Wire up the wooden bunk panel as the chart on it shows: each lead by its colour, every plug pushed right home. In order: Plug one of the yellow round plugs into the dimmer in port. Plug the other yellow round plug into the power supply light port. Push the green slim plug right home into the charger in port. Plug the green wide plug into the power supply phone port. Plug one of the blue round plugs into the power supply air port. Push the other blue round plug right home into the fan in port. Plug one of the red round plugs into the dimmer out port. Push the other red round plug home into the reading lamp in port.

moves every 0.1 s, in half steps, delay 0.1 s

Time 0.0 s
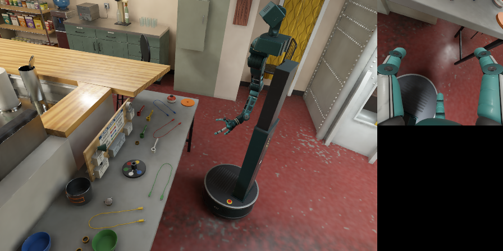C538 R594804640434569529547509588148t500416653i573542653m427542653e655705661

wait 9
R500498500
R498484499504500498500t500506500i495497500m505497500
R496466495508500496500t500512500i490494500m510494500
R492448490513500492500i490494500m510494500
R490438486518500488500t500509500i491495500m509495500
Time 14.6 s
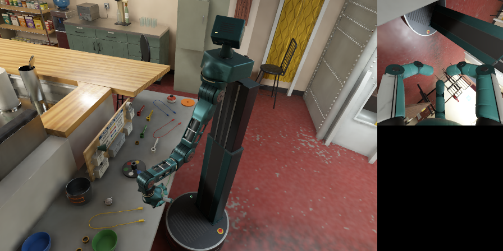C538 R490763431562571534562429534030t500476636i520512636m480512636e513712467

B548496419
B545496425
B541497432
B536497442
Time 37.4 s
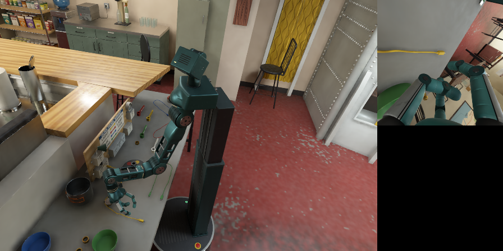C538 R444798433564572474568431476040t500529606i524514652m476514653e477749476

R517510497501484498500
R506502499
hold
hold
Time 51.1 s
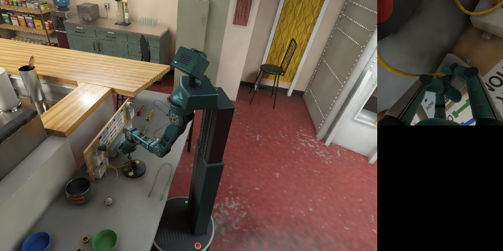C538 R399808555429570513432428517020t500529604i511506647m488507648e480750511

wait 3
Rt500499500i507504499m493504499
hold
Rt500500501i507504499
Ri507504498m493504498
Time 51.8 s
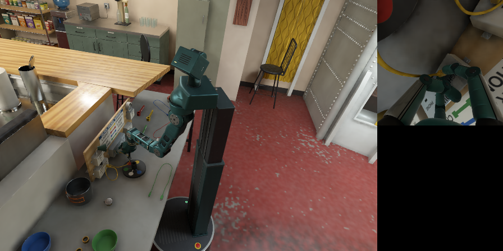C538 R398807555429569513433428517025t500529603i514508646m485509647e480750511

Rt500501502i510506503m491505503
R502500501t500501502i506503504m495503504
Rt500500502i501500503m500500503
Ri499499503m501499503
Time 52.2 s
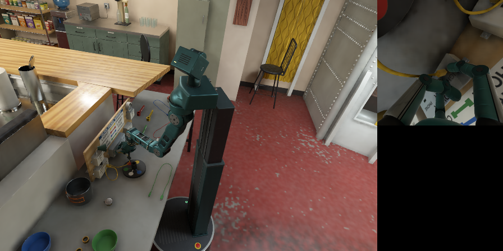C538 R398807555429569513433428516040t500530605i523514647m476514648e480750511

Ri499500503m500500503
hold
Ri501501502
Rm498501502
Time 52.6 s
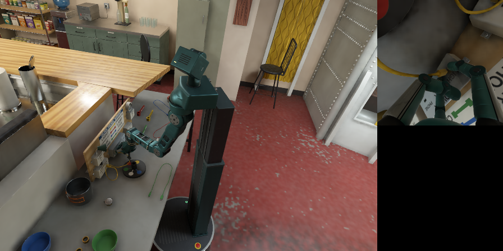C538 R398807555429569513433428517038t500529607i523513651m477513652e480750511

R500500500t500490511i513507498m488507498
R503496499t500463526i508505490m492505489
R508488498t500451528i504502485m496502484
R522474495i497498487m502499487
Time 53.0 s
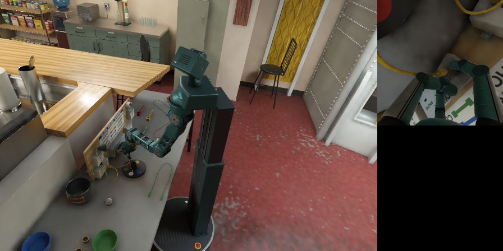C538 R398807555429569513433428516040t500518618i529517649m471517649e480750511

R536460493i493496493m507496493
R545442489i491495498m509495498
R550428483500498500500t500496501i495497500m505497500
R542430465502492501500t500499500i496498500m504498500
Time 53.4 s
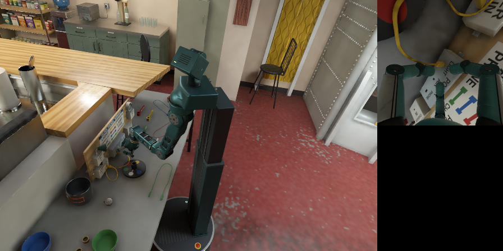C538 R405799553429569513432428516033t500479636i523514636m476514636e485752508

R525440444502486504500t500505499i500500499m500500499
R503456416504476508500t500505498i497498498m503498498
R485468392506468509500t500499499i499499499m501499499
R476478376506464509500t500500499i494497498m506497498
